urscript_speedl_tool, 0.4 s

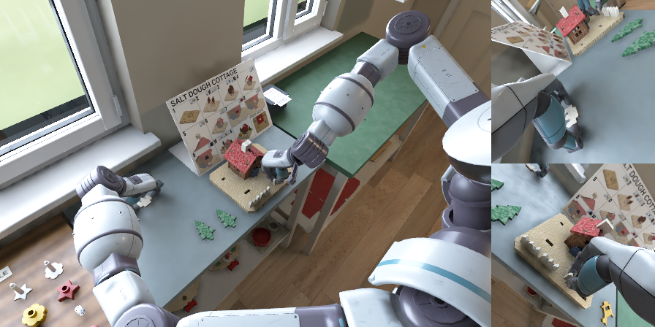R 168 879 702, 21 97 10, -78 11 61, 2, tips 23 49 152, 29 72 153, 6 70 152. L -287 920 608, -10 99 9, -61 1 -79, 33, tips 23 -21 138, 23 -95 139, 8 -54 92. Base. Camera 926, 5 75 66, 100 -6 0

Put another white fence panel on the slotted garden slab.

speedl(in_tool([-0.005, -0.015, 0.014, -0.32, 0.16, 0.06]), a=5) # right
rq_move(255) # right
set_thumb([0.000, 0.000, 0.000]) # right
set_index([0.000, 0.000, 0.000]) # right
set_middle([0.000, 0.000, 0.000]) # right
speedl(in_tool([0.000, 0.000, 0.000, 0.00, 0.00, 0.00]), a=5) # left
rq_move(184) # left
set_thumb([0.000, 0.000, 0.000]) # left
set_index([0.002, -0.002, 0.005]) # left
set_middle([0.000, 0.000, 0.000]) # left
set_base([0.000, 0.000, 0.000])
